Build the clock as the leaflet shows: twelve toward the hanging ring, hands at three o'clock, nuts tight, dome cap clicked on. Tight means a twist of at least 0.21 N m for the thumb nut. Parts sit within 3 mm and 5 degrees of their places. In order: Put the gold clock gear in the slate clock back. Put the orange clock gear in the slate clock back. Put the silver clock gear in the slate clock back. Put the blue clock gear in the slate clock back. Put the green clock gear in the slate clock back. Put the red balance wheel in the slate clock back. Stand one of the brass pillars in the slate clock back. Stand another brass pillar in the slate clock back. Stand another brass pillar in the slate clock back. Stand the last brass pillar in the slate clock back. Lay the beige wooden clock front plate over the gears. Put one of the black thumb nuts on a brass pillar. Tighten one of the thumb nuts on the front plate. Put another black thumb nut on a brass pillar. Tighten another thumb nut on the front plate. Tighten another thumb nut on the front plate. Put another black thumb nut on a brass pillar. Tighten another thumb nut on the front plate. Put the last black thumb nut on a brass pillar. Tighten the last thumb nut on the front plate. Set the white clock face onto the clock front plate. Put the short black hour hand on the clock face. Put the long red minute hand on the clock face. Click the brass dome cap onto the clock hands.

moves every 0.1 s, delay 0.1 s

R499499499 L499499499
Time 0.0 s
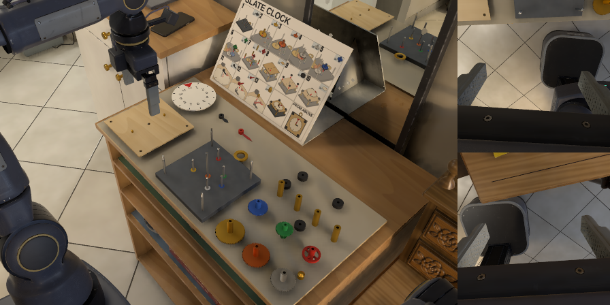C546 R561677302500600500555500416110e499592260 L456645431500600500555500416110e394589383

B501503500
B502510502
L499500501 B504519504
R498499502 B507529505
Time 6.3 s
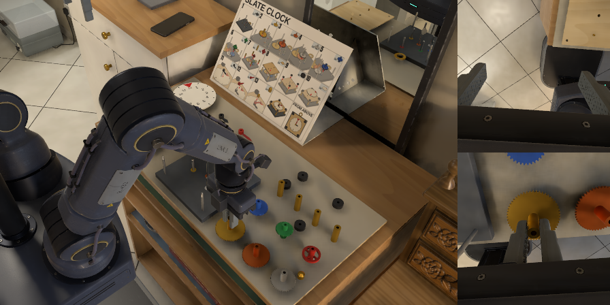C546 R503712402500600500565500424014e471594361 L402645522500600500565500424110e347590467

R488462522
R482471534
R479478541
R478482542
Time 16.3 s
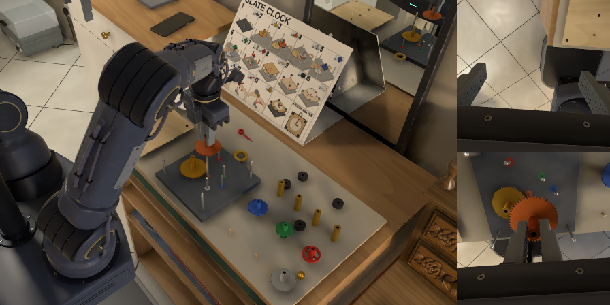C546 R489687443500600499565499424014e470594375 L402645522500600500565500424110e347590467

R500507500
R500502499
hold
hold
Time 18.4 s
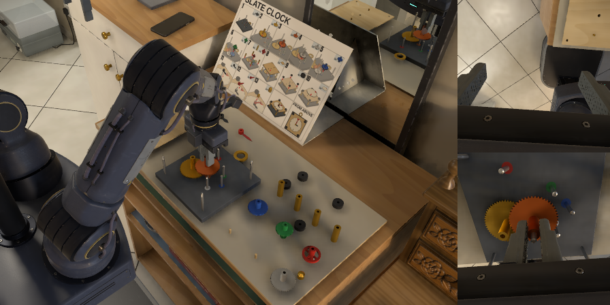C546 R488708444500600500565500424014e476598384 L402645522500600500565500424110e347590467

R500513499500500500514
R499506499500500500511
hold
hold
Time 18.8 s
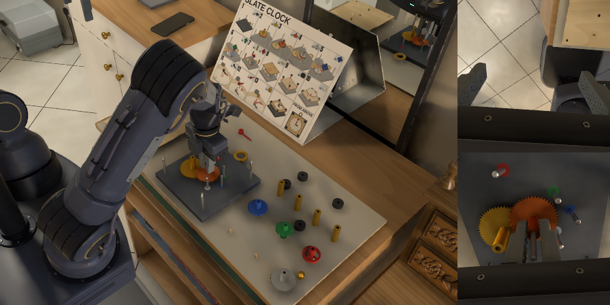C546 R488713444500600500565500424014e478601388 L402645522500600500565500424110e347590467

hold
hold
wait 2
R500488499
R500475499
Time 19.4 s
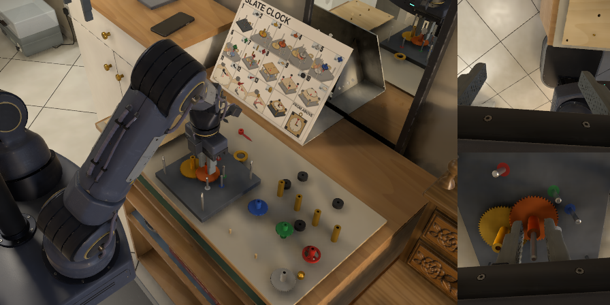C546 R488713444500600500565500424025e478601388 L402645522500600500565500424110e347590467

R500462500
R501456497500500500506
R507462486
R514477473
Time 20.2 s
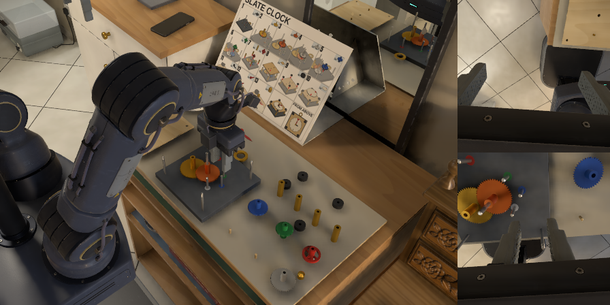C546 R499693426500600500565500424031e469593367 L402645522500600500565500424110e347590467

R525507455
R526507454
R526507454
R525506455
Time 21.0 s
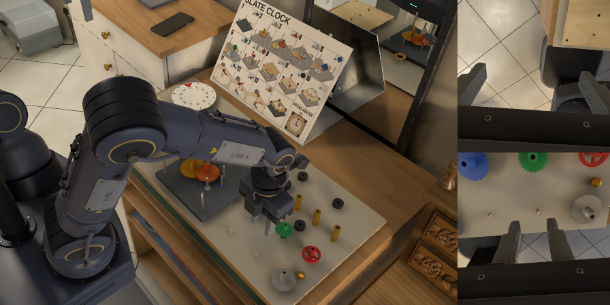C546 R522700386500600500565500424031e467594355 L402645522500600500565500424110e347590467

R523508459
R519511465
R512513478500500500500
R504514492
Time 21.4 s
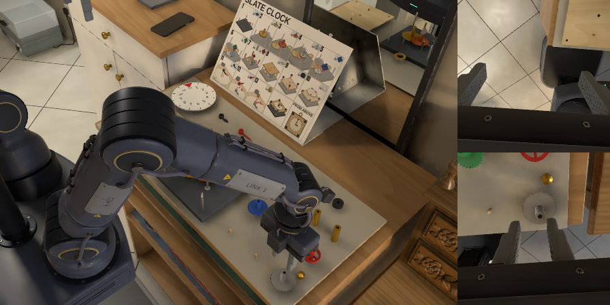C546 R531705370500600500565500424031e472596353 L402645521500600500565500424110e347590467

R500509498
R499502499
hold
hold
R498509500
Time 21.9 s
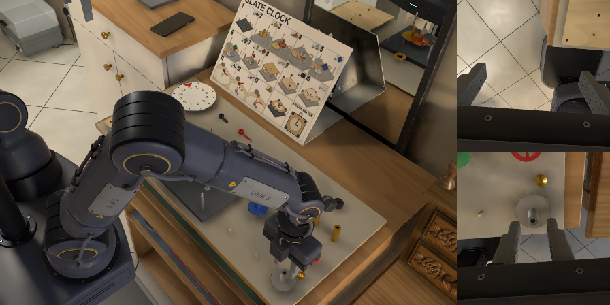C546 R532708369500600500565500424031e475598353 L402645521500600500565500424110e347590467

R498519500
R498521499
R499516499
R499509500
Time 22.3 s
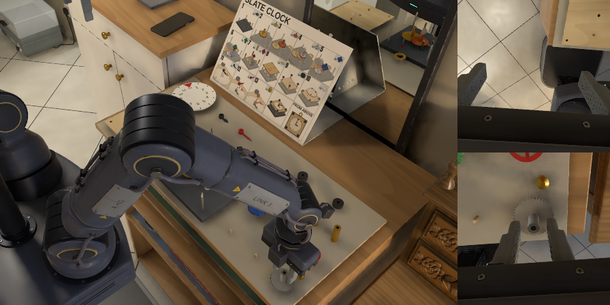C546 R532714369500600500565500424031e478600354 L403645521500600500565500424110e347590467

R499502500
hold
R499499499500500500470
hold
hold
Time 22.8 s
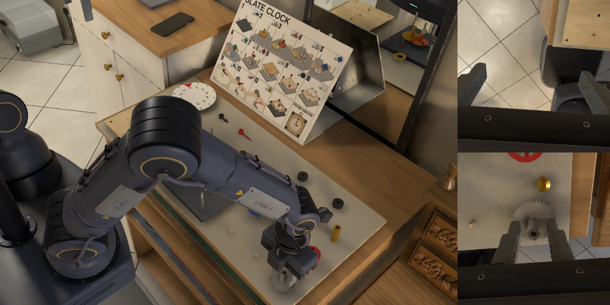C546 R532717369500600500565500424031e480601355 L402645521500600500565500424110e347590467

hold
hold
hold
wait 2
R499489500
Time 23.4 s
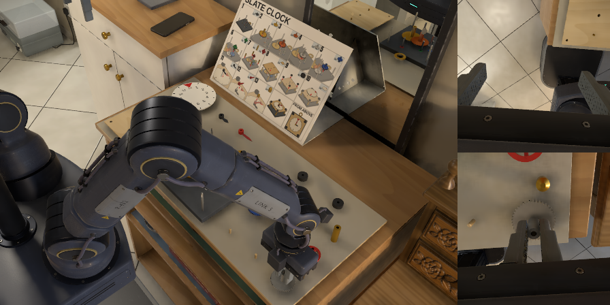C546 R532717369500600500565500424013e480601355 L402645521500600500565500424110e347590467

R498479503
R490477515
R480481529
R474486537
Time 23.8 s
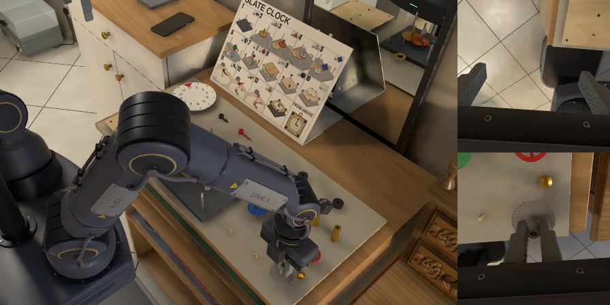C546 R530710372500600500565500424013e475598354 L402645521500600500565500424110e347590467

R472489540
R472491541
R471491541
R471491541
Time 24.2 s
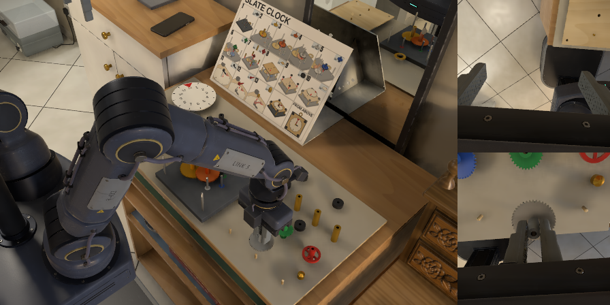C546 R519705389500600500565500424013e469594357 L402645521500600500565500424110e347590467

R472491541
R472491541
R472491540
R471491541
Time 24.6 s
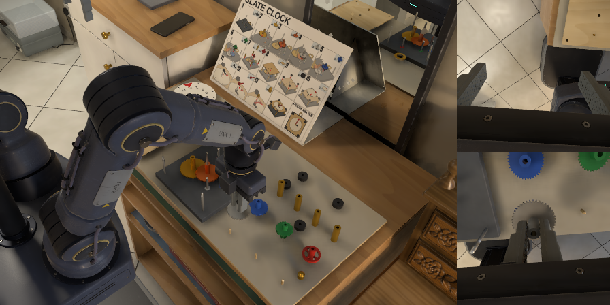C546 R506702407500600500565500424013e468593360 L402645522500600500565500424110e347590467

R472491540e505501514
R473491539
R476493535500500500500
R481498527
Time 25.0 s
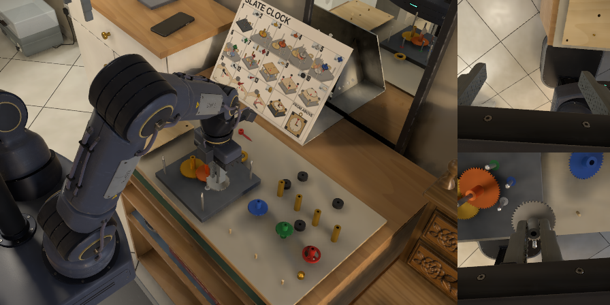C546 R494698425500600500565500424013e469593367 L402645522500600500564500424110e347589467

R488504517
R494508508
R498509502
R499506499
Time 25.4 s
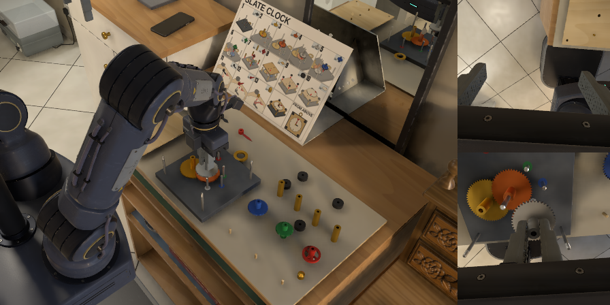C546 R488699434500600500565500424013e471594373 L402645522500600500565500424110e347589467

hold
hold
hold
R500501499
R501502499
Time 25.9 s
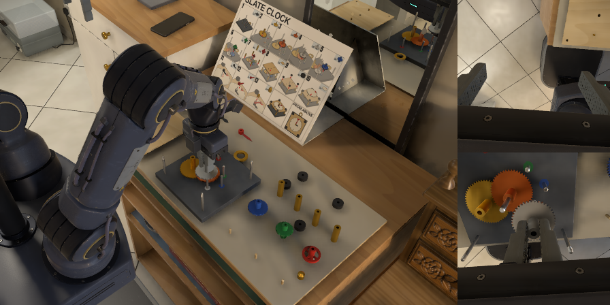C546 R488701434500600500565500424013e471594374 L402645522500600500565500424110e347589467

R500503499
R500504499
R499504499
R499504499
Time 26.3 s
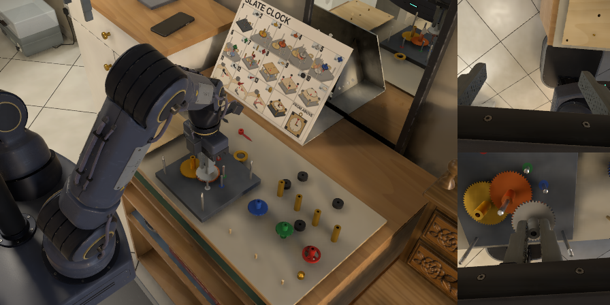C546 R489703434500600500565500424013e472595375 L402645522500600500565500424110e347589467

R500504499
hold
hold
hold
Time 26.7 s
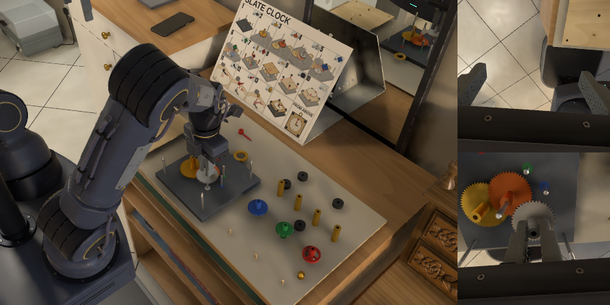C546 R489705434500600500565500424013e473595376 L402645522500600500565500424110e347589467

R499505499
R499512499
R500515500
R500515499
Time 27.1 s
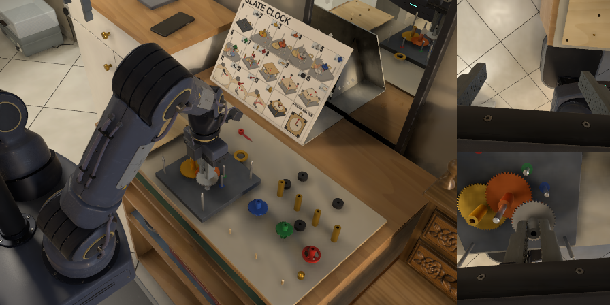C546 R488708434500600500565500424013e474596377 L402645522500600500565500424110e347589467

R500511499
R500507499500500500515
R500503499500500499511
hold
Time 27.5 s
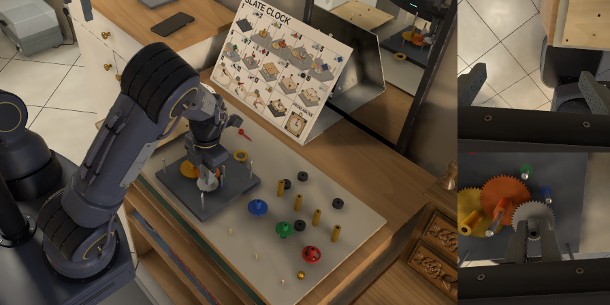C546 R489713434500600500565500424013e476598381 L402645522500600500565500424110e347589467

hold
hold
hold
hold
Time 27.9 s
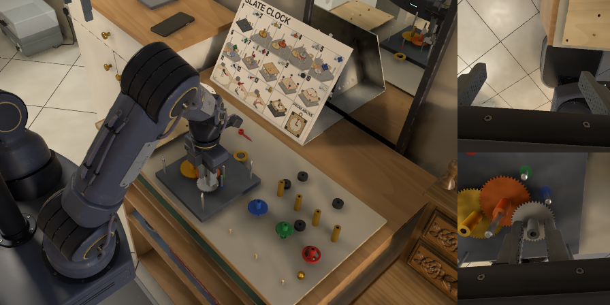C546 R489713434501600500565499424024e476598381 L402645522500600500565500424110e347589467

hold
R499489499
R501480498500500500506
R511476493
R522479487
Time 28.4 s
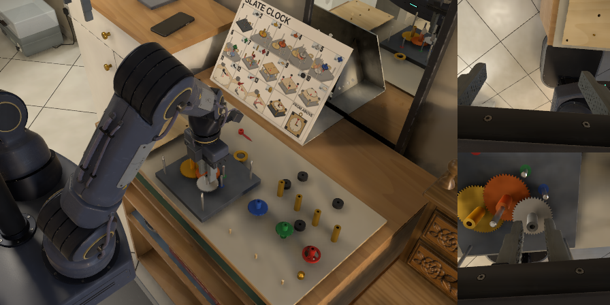C546 R489707433501600500565499424024e474596378 L402645522500600500565500424110e347589467

R533487482
R539496478
R542499476
R541500476
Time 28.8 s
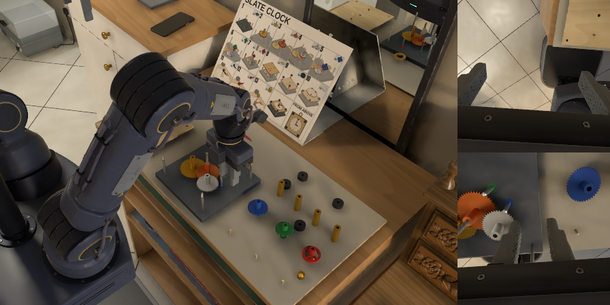C546 R505703425500600500565500424030e474596371 L402645522500600500565500424110e347589467

R536503480500500500500
R530507483
R517510490
R506511496
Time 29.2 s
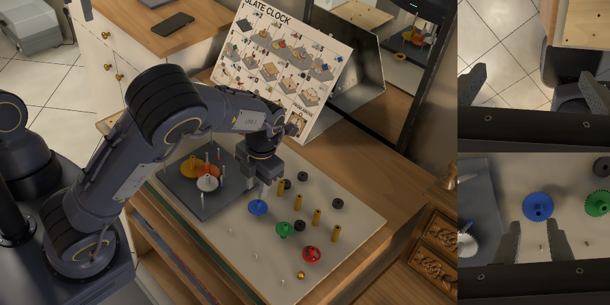C546 R520705417500600500565500424030e479599369 L402645522500600500565500424110e347589467

R500507499
R499502499
hold
hold
R499509500
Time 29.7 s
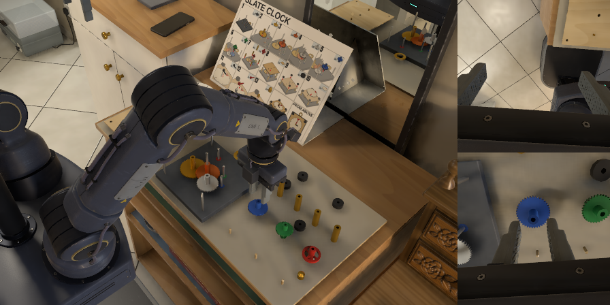C546 R520708417500600500565500424030e481600370 L402645522500600500565500424110e347589467

R499519500
R500520499
R500515499
R499508499
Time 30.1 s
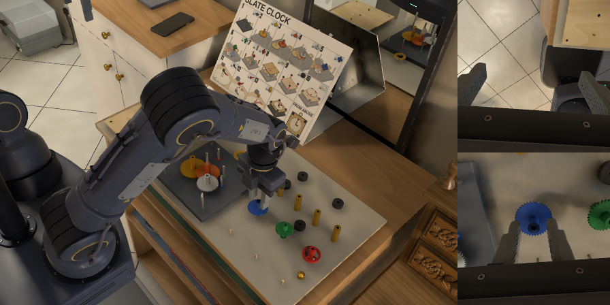C546 R520714417500600500565500424030e484602372 L402645522500600500565500424110e347589467

hold
hold
R499499500501500500470
hold
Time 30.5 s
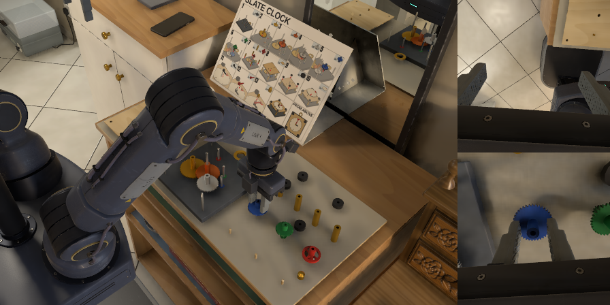C546 R520716417500600500565500424030e485603373 L402645522500600500565500424110e347589467

hold
hold
hold
hold
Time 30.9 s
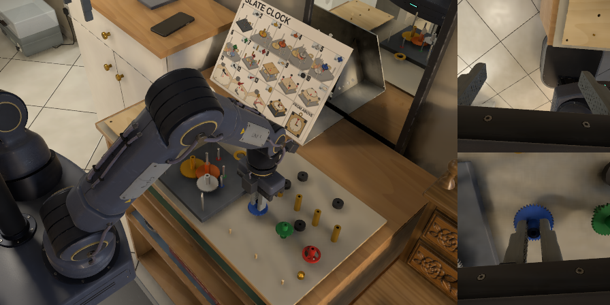C546 R520716417500600500565500424013e485603373 L402645522500600500565500424110e347589467

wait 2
R500489499
R498479501
R489475508
R478474517
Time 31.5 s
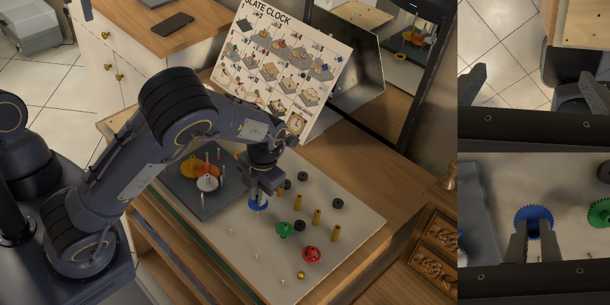C546 R520711417500600501565500424013e483601371 L402645521500600500565500424110e347589467

R470476524
R467479526
R467481525
R471484523
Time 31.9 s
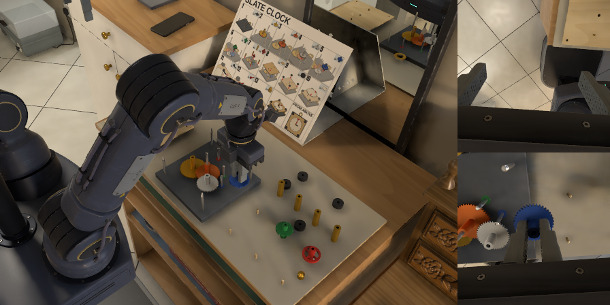C546 R507701428500600500565500424013e476597372 L402645522500600500565500424110e347589467

R477491518
R484499512
R492506505
R497509501
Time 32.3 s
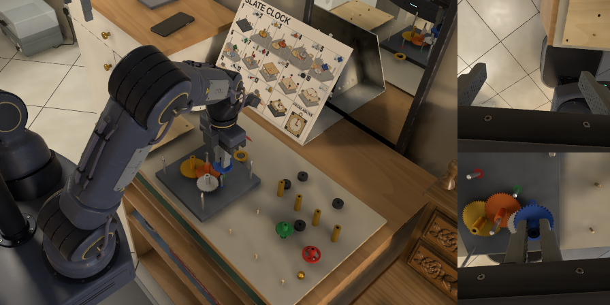C546 R498698435500600500565500424013e473595375 L402645522500600500565500424110e347589467

R499506499
hold
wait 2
R500500500
R500502500
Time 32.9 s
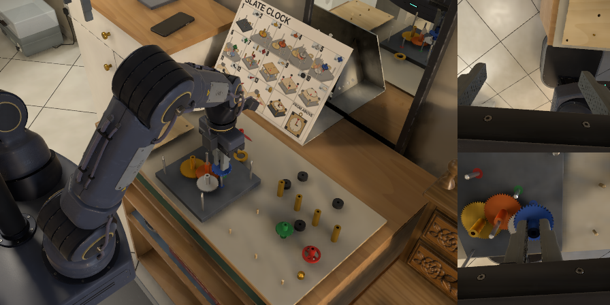C546 R498701435500600500565500424013e474596376 L402645522500600500565500424110e347589467

R499504500e505503501
R499504499
R500504499
R500504500
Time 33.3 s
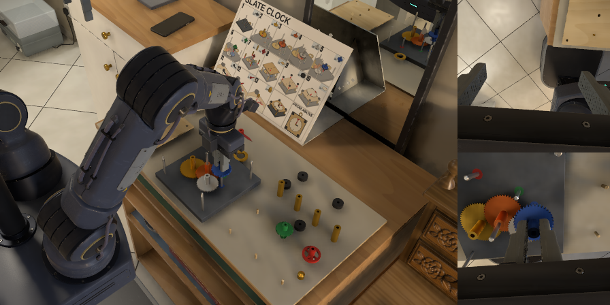C546 R498702436500600500565500424013e475597377 L402645522500600500565500424110e347589467

hold
R499501499
hold
R500499499
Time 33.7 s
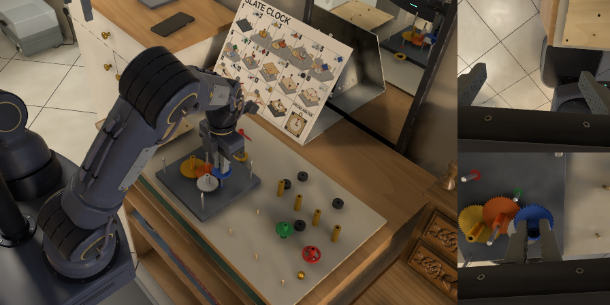C546 R498704436500600500565500424013e476597377 L402645522500600500565500424110e347589467

hold
R499503499
R499510499
R500514499
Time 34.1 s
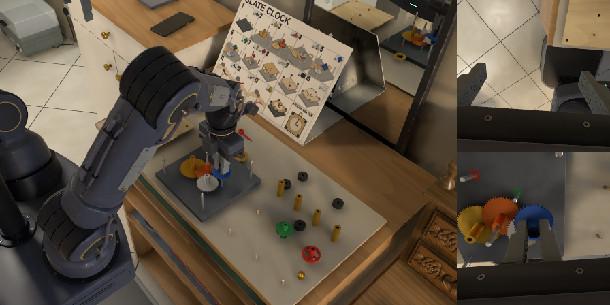C546 R498705436500600500565500424013e476597377 L402645522500600500565500424110e347589467

R500515499
R499512499
R499509500
R500505500500500500514
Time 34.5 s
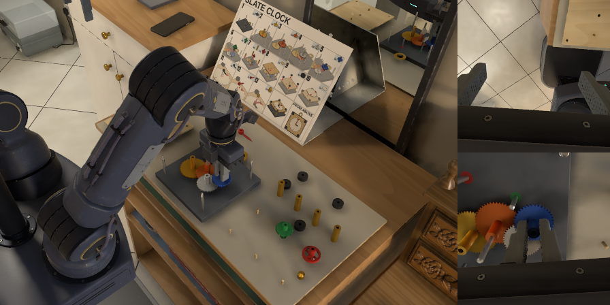C546 R498711436500600500565500424013e478599381 L402645522500600500565500424110e347589467

R500502499500500500511
hold
hold
hold
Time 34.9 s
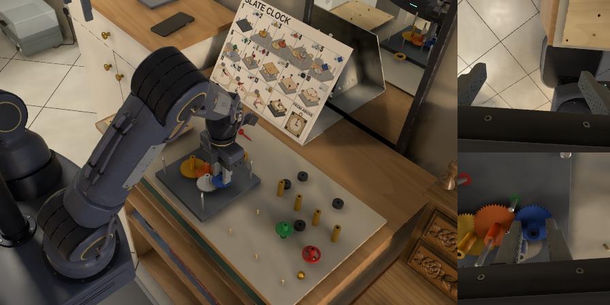C546 R498712436500600500565500424027e479600381 L402645522500600500565500424110e347589467

hold
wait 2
R499488499
R502479497500500500506
R513480487
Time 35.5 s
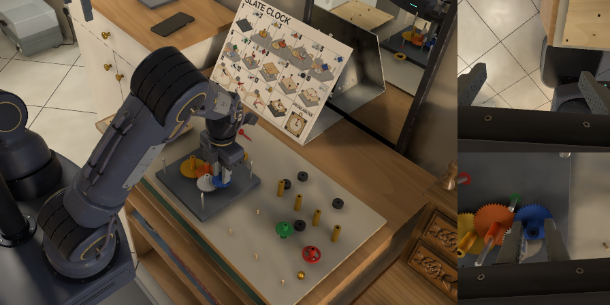C546 R498711435500600500565500424024e478599380 L402645522500600500565500424110e347589467

R525486475
R532492468
R535496465
R536497464
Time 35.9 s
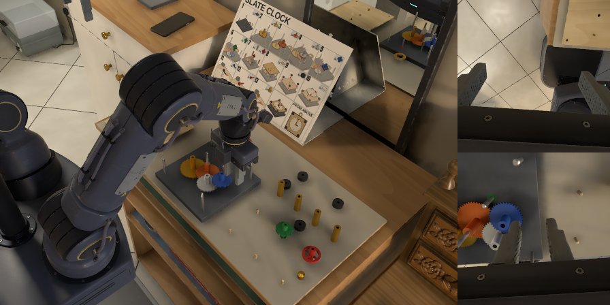C546 R507704427500600500565500424030e477597372 L402645522500600500565500424110e347589467

R535497465
R535498465
R534498466
R532500468
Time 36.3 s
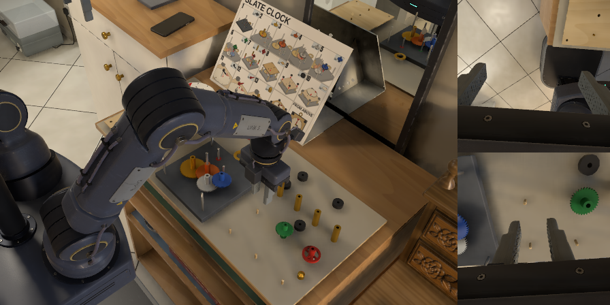C546 R523703411500600500565501424030e479599366 L402645522500600500565500424110e347589467

R527504473
R516510483
R506512493
R501508499
